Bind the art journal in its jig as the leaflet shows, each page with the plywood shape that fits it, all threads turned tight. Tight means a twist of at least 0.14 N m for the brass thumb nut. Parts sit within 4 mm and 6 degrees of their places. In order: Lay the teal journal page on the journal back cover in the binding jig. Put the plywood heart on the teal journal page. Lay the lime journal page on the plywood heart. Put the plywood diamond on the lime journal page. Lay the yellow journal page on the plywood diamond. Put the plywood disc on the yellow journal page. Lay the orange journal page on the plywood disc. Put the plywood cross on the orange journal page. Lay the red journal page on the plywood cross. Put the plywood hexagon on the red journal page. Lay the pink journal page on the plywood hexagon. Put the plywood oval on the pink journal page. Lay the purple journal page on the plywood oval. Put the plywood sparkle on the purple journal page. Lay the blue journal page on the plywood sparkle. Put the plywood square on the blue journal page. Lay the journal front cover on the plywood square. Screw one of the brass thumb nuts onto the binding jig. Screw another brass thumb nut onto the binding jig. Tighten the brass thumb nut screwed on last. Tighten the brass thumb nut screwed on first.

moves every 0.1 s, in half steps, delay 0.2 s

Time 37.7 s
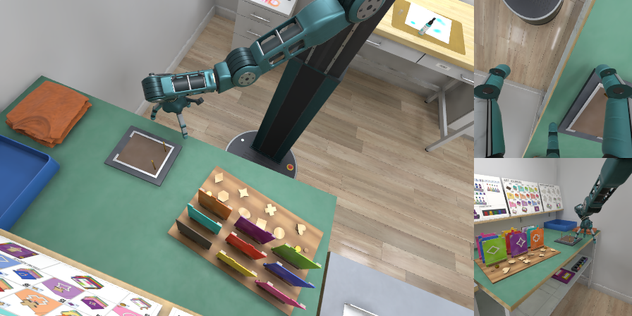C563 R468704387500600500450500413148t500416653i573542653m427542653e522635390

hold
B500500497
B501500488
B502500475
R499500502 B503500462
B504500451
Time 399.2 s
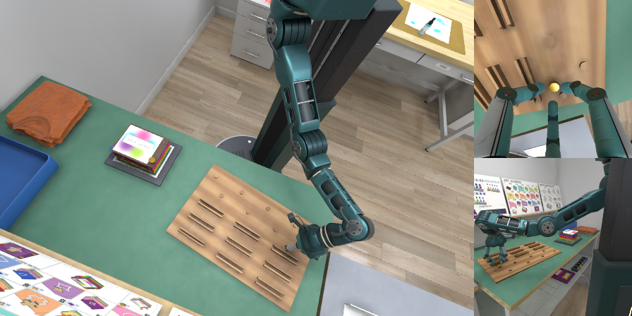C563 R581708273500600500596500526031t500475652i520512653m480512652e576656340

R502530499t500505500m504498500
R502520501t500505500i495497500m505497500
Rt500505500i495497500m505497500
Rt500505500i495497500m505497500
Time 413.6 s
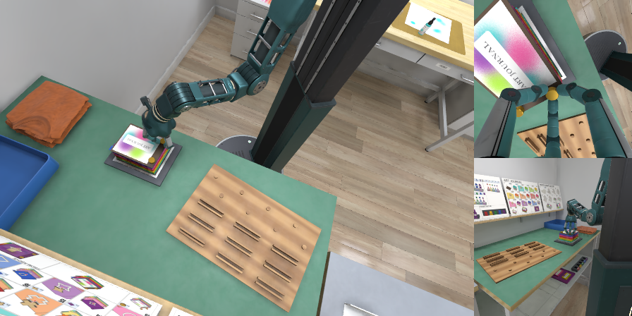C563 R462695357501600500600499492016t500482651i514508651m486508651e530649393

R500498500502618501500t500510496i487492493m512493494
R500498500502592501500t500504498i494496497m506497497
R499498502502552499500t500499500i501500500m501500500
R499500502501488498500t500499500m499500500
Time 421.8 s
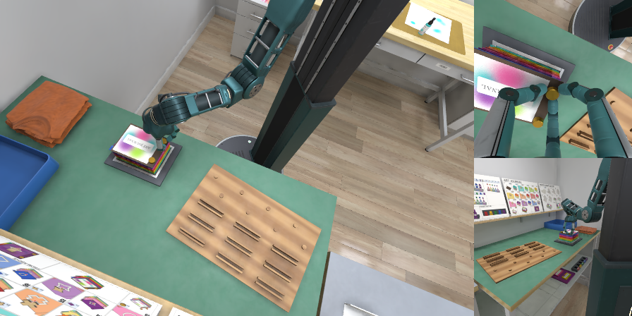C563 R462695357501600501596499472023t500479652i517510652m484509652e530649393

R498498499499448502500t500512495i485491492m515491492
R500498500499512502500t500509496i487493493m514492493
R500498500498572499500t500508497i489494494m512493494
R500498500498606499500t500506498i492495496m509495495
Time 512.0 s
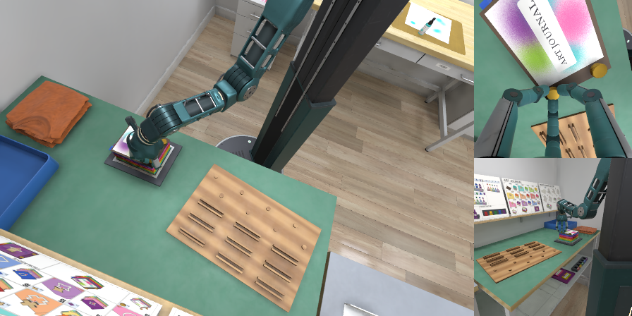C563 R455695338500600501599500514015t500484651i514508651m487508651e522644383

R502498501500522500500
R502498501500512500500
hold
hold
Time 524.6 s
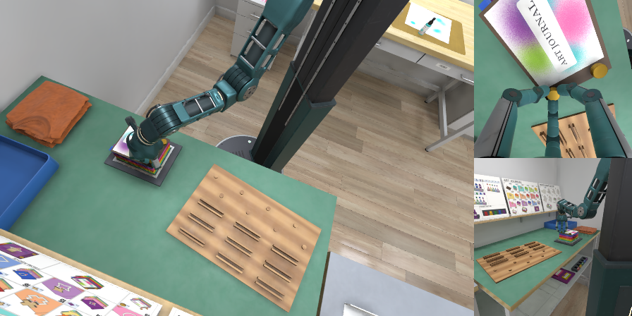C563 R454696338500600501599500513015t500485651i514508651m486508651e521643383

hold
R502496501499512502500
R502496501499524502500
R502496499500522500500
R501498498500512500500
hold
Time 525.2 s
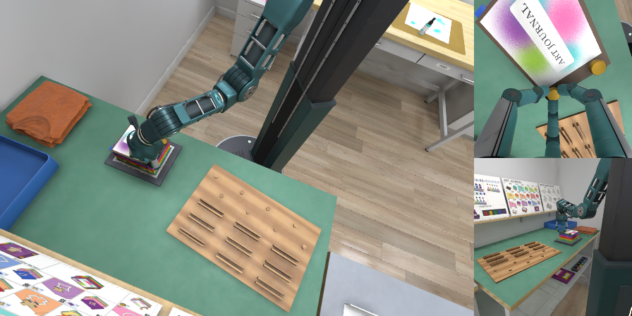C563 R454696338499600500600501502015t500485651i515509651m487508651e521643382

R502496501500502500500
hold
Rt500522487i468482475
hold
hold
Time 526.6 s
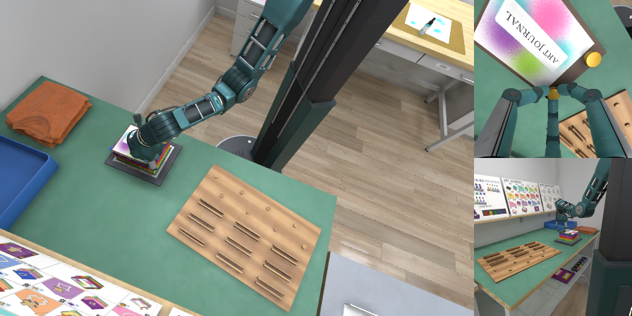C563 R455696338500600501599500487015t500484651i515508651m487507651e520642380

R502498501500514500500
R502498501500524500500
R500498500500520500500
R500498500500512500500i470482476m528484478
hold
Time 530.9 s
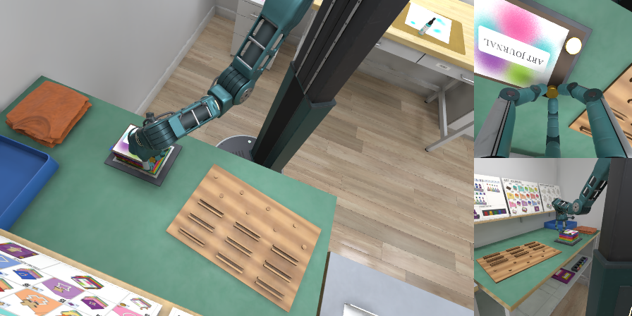C563 R455692338500600500587500450019t500480651i515509651m487508651e517639376

R538414526502472501500t500486501i514508501m484509502
R540418527502472501500i510506501
R531434522501476498500t500496500m494503500
R523454515501482498500
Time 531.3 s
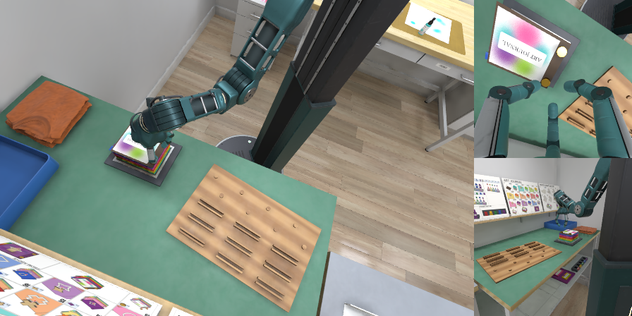C563 R461676342498600500593502464052t500464653i530517652m471517652e522642380

R510474507
hold
R500500500501500498500
hold
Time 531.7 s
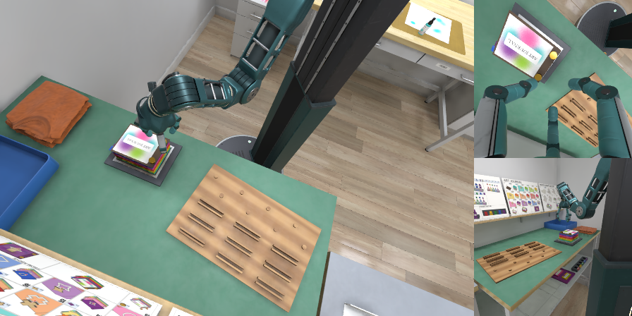C563 R465667345499600500597501474059t500462652i533519653m467519652e523643381

hold
hold
hold
hold
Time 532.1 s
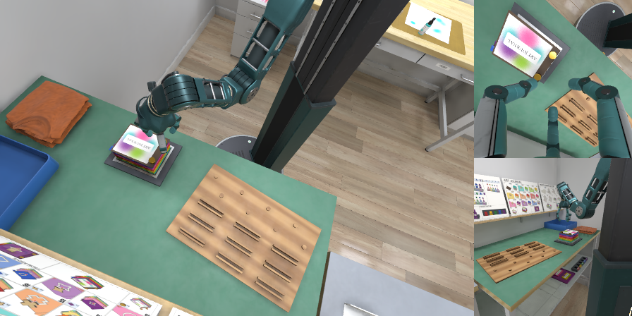C563 R465667345499600500597501474059t500462652i533519653m467519652e523643380

hold
hold
hold
hold
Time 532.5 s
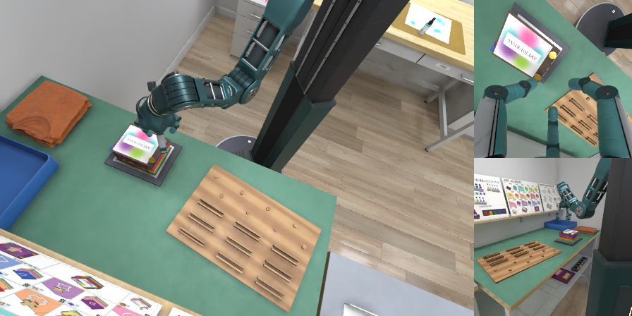C563 R465667345499600500597501474059t500462652i533519653m467519652e523643380

hold
hold
hold
hold
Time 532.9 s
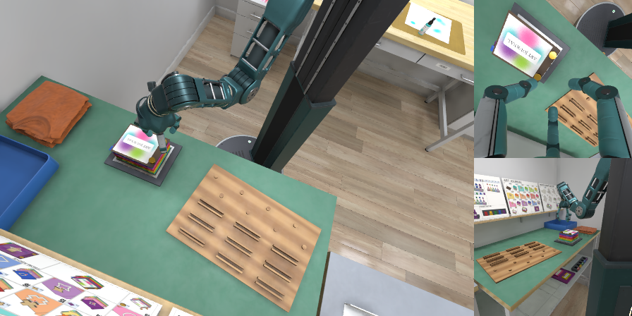C563 R465667345499600500597501474059t500462652i533519653m467519652e523643380

done
